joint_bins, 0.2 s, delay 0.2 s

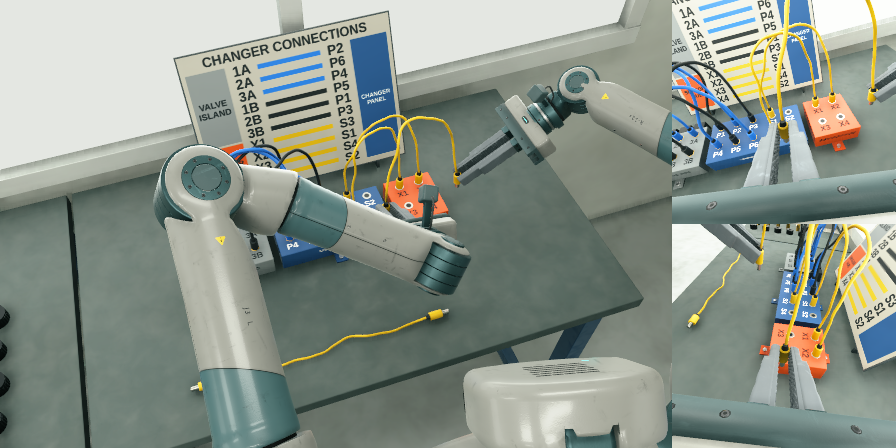R joints 88 47 -91 74 -36 70 -78, 686 -198 112, -6 82 -56, 100 7 -1, 13. L joints 113 8 -109 128 -129 95 120, 597 -19 164, 83 3 -55, -1 -100 -6, 13. Torso joints 594. Base. Camera -70 203 1053, 59 -11 -80, -24 -97 -4

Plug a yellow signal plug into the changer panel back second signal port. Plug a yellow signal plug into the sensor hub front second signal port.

126 126 128 130 128 123 129 1 121 128 121 106 118 112 121 1 127 128 128 128
